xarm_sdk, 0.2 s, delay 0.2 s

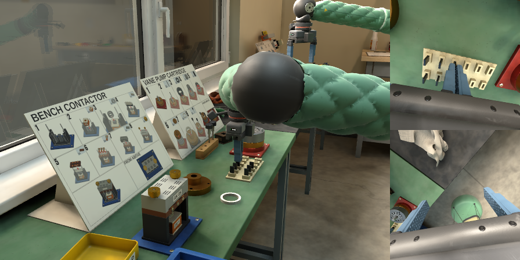R 756 -247 281, 0 0 -100, -32 -95 0, 110. L 666 318 45, 0 0 -100, 31 -95 0, 3. Camera 51 1210 474, 63 -71 -30, -75 -66 -1
right.set_servo_cartesian([756.1, -247.0, 280.7, -179.8, 0.2, -18.9])
right.set_gripper_position(850)
left.set_servo_cartesian([666.4, 318.1, 44.6, 180.0, 0.2, 17.9])
left.set_gripper_position(22)

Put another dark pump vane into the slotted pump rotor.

right.set_servo_cartesian([756.1, -247.0, 280.8, -179.8, 0.3, -18.9])
left.set_servo_cartesian([666.9, 317.5, 63.8, 180.0, 0.2, 17.4])
left.set_gripper_position(0)
